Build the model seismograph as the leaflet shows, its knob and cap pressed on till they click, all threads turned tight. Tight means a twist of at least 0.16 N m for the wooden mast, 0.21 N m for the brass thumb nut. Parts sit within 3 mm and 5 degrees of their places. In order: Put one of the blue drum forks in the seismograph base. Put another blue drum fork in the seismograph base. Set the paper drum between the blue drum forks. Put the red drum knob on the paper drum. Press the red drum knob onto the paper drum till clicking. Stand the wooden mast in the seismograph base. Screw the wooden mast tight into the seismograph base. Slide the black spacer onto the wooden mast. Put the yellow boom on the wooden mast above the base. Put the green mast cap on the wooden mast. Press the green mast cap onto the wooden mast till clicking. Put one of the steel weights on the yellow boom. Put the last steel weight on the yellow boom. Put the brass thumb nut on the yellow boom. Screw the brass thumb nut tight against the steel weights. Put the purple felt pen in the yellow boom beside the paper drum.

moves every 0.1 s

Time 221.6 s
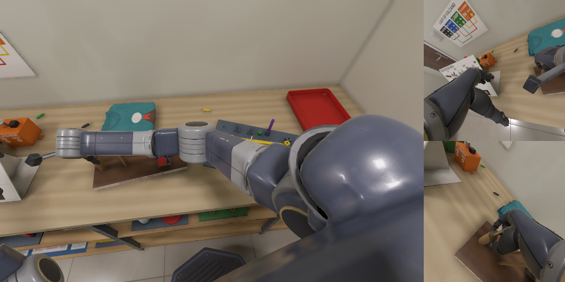C553 R395642338494600497450500587010t511529625i518564625m507545570r490542562l478540556e491592319 L368601303500600500557500418096t515512623i521394624m504394625r487393622l472396602e413610246

Rt510510497i497492498r500500501
Rt505500500i498502501
Rt503497500i499504501
Rt502496500i499505500
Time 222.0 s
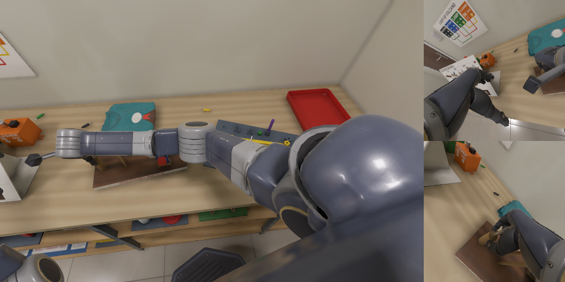C553 R395642338494600497450500587014t516526625i515567626m507545570r490542562l478540556e491592319 L368601303500600500557500418096t515512623i521394624m504394625r487393622l472396602e412610246

Rt497497500i503503500
Rt489500500i509500500
Rt484505500i514496500
Rt485508499i513493499
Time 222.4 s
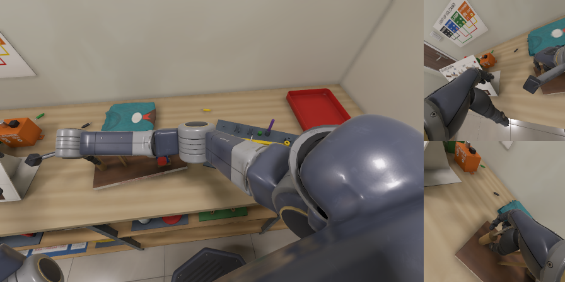C553 R395642338494600497450500587013t503527625i527567626m507545570r490542562l478540556e491592319 L368601303500600500557500418096t515512623i521394624m504394625r487393622l472396602e413610246

Rt493509500i507492499
Rt502509500i500491499
Rt508510499i495490498
Rt508510499i494491498
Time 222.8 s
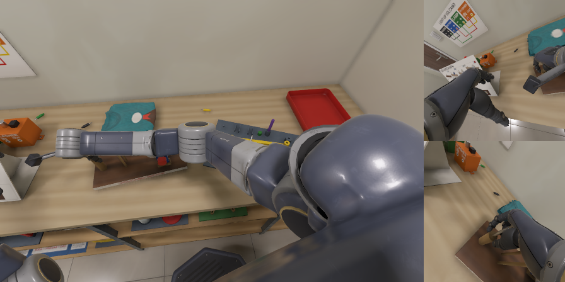C553 R395642338494600497450500587001t501535624i529558625m507545570r490542562l478540556e491592319 L368601303500600500557500418096t515512623i521394624m504394625r487393622l472396602e412610246

Rt509506499i496495498
Ri495495498
Rt511505499i495496498
Rt511506499i494496498
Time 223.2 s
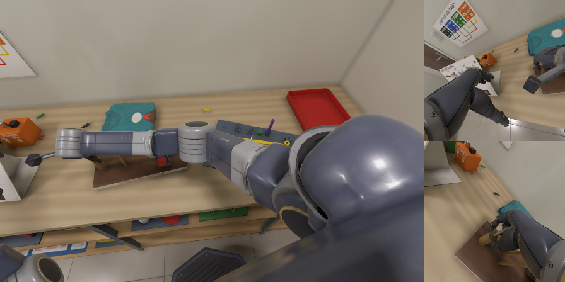C553 R395642338494600497450500587005t503532625i526560625m507545570r490542562l478540556e491592319 L368601303500600500557500418096t515512623i521394624m504394625r487393622l472396602e413610246

Rt512507498i494495497
Rt512508497i494494497
Rt511509497i494493497
Rt510510497
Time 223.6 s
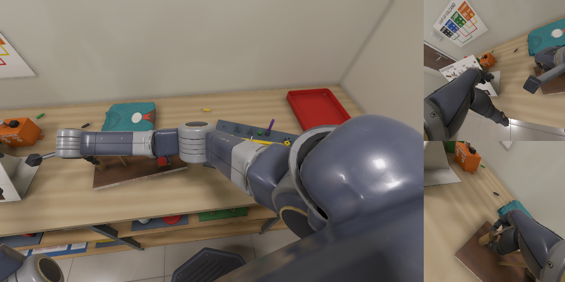C553 R395642338494600497450500587011t512528625i517564625m507545570r490542562l478540556e491592319 L368601303500600500557500418096t515512623i521394624m504394625r487393622l472396602e413610246

Rt508511497i498492498
Rt504499500i498503501
Rt502496500i498506501
Rt500496500i500505500
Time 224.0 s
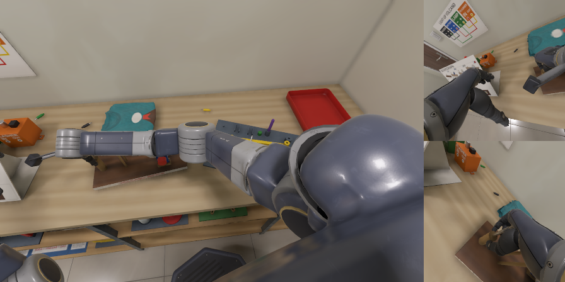C553 R395642338494600497450500587016t516526625i515568626m507545570r490542562l478540556e491592319 L368601303500600500557500418096t515512623i521394624m504394625r487393622l472396602e412610246

Rt493498500i507502500
Rt486503500i513497500
Rt484507500i515493500
Rt490509499i510492499
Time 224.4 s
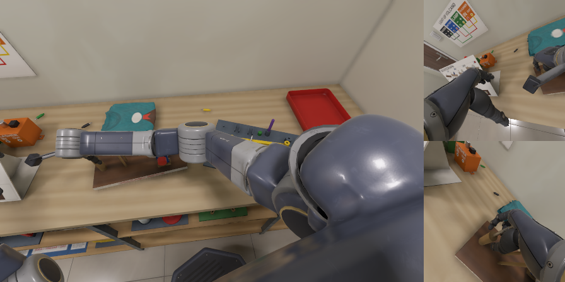C553 R395642338494600497450500587011t500529625i530565626m507545570r490542562l478540556e491592319 L368601303500600500557500418096t515512623i521394624m504394625r487393622l472396602e413610246

Rt498509500i502492499
Rt505510499i496491498
Rt508510499i494490498
Rt509506499i495494498
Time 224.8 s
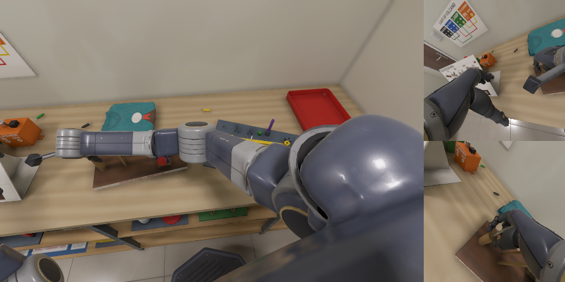C553 R395642338494600497450500587001t501535625i529558625m507545570r490542562l478540556e491592319 L368601303500600500557500418096t515512623i521394624m504394625r487393622l472396602e413610246

hold
Rt510505499i495496498
Rt511506499i495496498
Rt512506498i494496497
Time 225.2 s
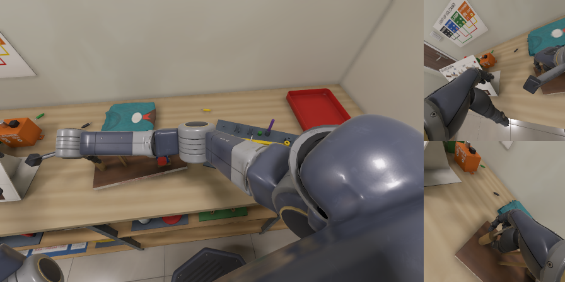C553 R395642338494600497450500587006t504531625i525561625m507545570r490542562l478540556e491592319 L368601303500600500557500418096t515512623i521394624m504394625r487393622l472396602e413610246

Rt512507498i494495498
Rt511509497i493494497
R501499499t510510497i494493498
Rt509511497
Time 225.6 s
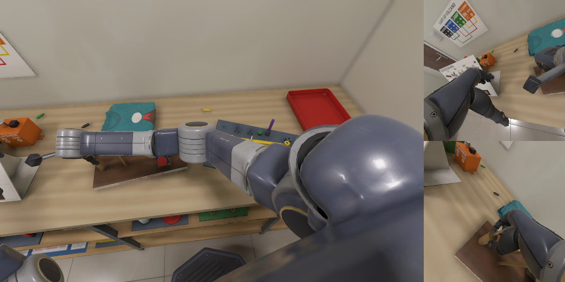C553 R395642338494600497450500587011t513528625i516564625m507545570r490542562l478540556e491592319 L368601303500600500557500418096t515512623i521394624m504394625r487393622l472396602e413610246

Rt504500499i498502500
Rt503497500i499505500
Rt501496500
Rt496497500i504503500
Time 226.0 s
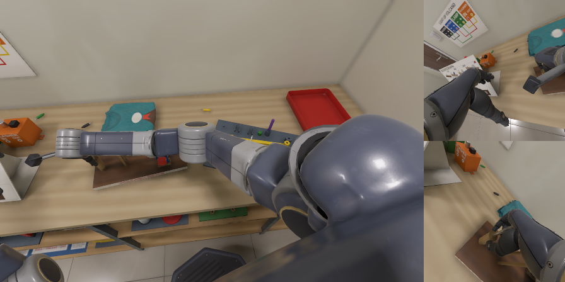C553 R395642338494600497450500587017t516525624i515569625m507545570r490542562l478540556e491592319 L368601303500600500557500418096t515512623i521394624m504394625r487393622l472396602e413610246

Rt489501500i511499500
Rt484506500i515495500
Rt486508500i513492500
Rt494509500i505492500
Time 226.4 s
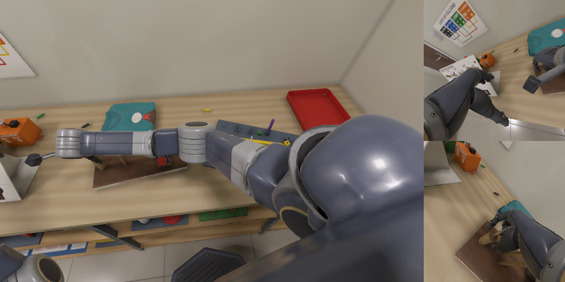C553 R395642338494600497450500587008t499530625i532563625m507545570r490542562l478540556e491592319 L368601303500600500557500418096t515512623i521394624m504394625r487393622l472396602e413610246

Rt503510500i498491499
Rt508511499i494490498
Rt510507500i495493498
Rt509506499i496495498
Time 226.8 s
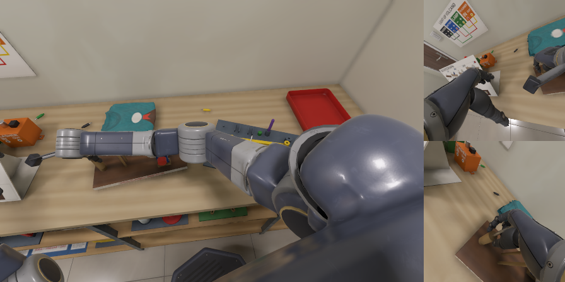C553 R395642338494600497450500587002t501535625i528558625m507545570r490542563l478540556e491592319 L368601303500600500557500418096t515512623i521394624m504394625r487393622l472396602e412610246

Rt509505499i495495498
Rt510505499i494495498
Rt511506498i494495497
Rt512507498i494495497
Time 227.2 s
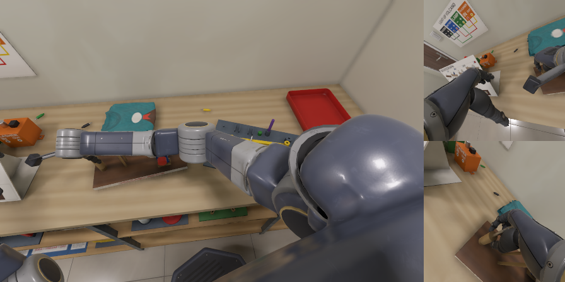C553 R395642338494600497450500587007t505531625i523562625m507545570r490542562l478540556e491592319 L368602303500600500557500418096t515512623i521394624m504394625r487393622l472396602e413610246

Rt512508497i494494497
Rt512509497i495493497
Ri496492498
Rt505501500i497501500
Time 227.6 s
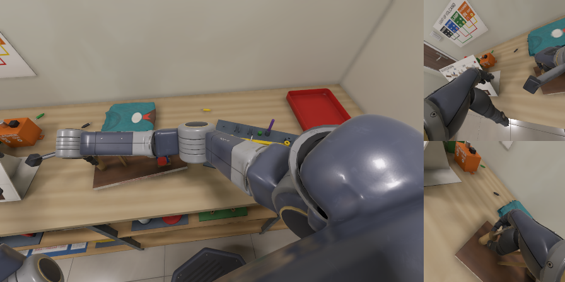C553 R395642338494600497450500587011t515528625i516564625m507545570r490542563l478540556e491592319 L368601303500600500557500418096t515512623i521394624m504394625r487393622l472396602e413610246

Rt503498500i498504500
Rt502496500i499505500
Rt498497500i501504500
Rt491499500i508501500
